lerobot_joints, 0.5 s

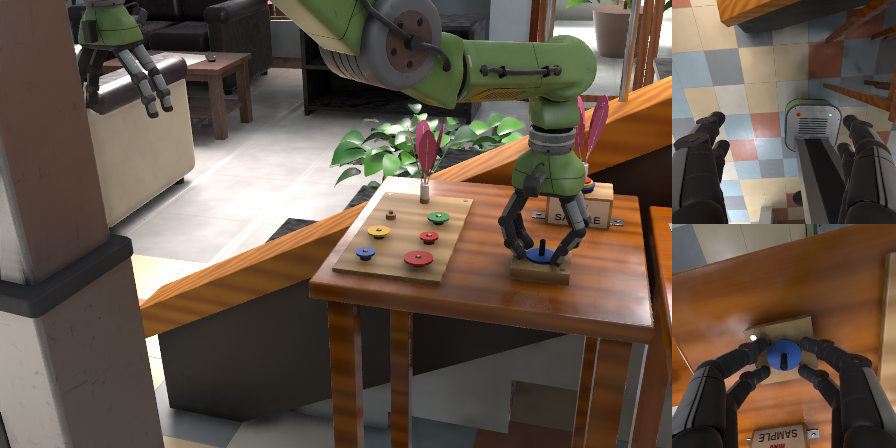R joints 29 2 34 45 151 97 37, 457 -410 34, 0 0 -100, 10 100 0, 34, tips 19 -24 147, 18 25 147, -18 25 147, -18 -25 147. L joints 9 -36 65 83 58 -146 139, 387 246 215, 0 0 -100, 0 -100 0, 126, tips 18 74 147, 18 -74 147, -18 -74 147, -18 74 147. Torso joints 827. Base. Camera -485 -525 498, 83 38 -42, 40 -91 -4
{"right_j1.pos": 29.3, "right_j2.pos": 2.5, "right_j3.pos": 33.7, "right_j4.pos": 44.7, "right_j5.pos": 150.5, "right_j6.pos": 96.7, "right_j7.pos": 37.1, "right_grip.pos": 27, "right_thumb_x.pos": 18.5, "right_thumb_y.pos": -24.4, "right_thumb_z.pos": 146.8, "right_index_x.pos": 18.4, "right_index_y.pos": 25.2, "right_index_z.pos": 146.5, "right_middle_x.pos": -18.4, "right_middle_y.pos": 24.6, "right_middle_z.pos": 147.1, "right_ring_x.pos": -18.4, "right_ring_y.pos": -24.6, "right_ring_z.pos": 146.6, "left_j1.pos": 9.2, "left_j2.pos": -36.5, "left_j3.pos": 65.2, "left_j4.pos": 82.9, "left_j5.pos": 58.3, "left_j6.pos": -145.7, "left_j7.pos": 139.1, "left_grip.pos": 100, "left_thumb_x.pos": 18.4, "left_thumb_y.pos": 74.0, "left_thumb_z.pos": 146.6, "left_index_x.pos": 18.4, "left_index_y.pos": -74.1, "left_index_z.pos": 146.5, "left_middle_x.pos": -18.4, "left_middle_y.pos": -74.1, "left_middle_z.pos": 146.5, "left_ring_x.pos": -18.4, "left_ring_y.pos": 74.1, "left_ring_z.pos": 146.5, "t1.pos": 827.1, "forward.pos": 0.0, "left.pos": 0.0, "turn_left.pos": 0.0}

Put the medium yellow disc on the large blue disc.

{"right_j1.pos": 29.1, "right_j2.pos": 0.1, "right_j3.pos": 37.1, "right_j4.pos": 46.8, "right_j5.pos": 148.7, "right_j6.pos": 100.8, "right_j7.pos": 35.5, "right_grip.pos": 29, "right_thumb_x.pos": 18.5, "right_thumb_y.pos": -24.9, "right_thumb_z.pos": 146.8, "right_index_x.pos": 18.4, "right_index_y.pos": 24.6, "right_index_z.pos": 146.6, "right_middle_x.pos": -18.4, "right_middle_y.pos": 24.2, "right_middle_z.pos": 147.1, "right_ring_x.pos": -18.4, "right_ring_y.pos": -24.2, "right_ring_z.pos": 146.7, "left_j1.pos": 9.2, "left_j2.pos": -36.5, "left_j3.pos": 65.2, "left_j4.pos": 83.0, "left_j5.pos": 58.3, "left_j6.pos": -145.7, "left_j7.pos": 139.1, "left_grip.pos": 100, "left_thumb_x.pos": 18.4, "left_thumb_y.pos": 74.0, "left_thumb_z.pos": 146.6, "left_index_x.pos": 18.4, "left_index_y.pos": -74.1, "left_index_z.pos": 146.5, "left_middle_x.pos": -18.4, "left_middle_y.pos": -74.1, "left_middle_z.pos": 146.5, "left_ring_x.pos": -18.4, "left_ring_y.pos": 74.1, "left_ring_z.pos": 146.5, "t1.pos": 827.1, "forward.pos": 0.0, "left.pos": 0.0, "turn_left.pos": 0.0}
